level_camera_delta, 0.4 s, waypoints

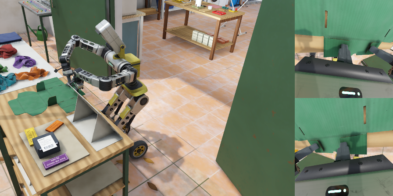R -583 1088 1825, 21 94 -27, -58 34 74, 0. L -505 1090 1725, -21 94 27, -58 -34 74, 0. Base. Camera 1114, 3 55 84, 100 -6 0

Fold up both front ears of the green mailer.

R481457524500500501500 L518458476499500500501
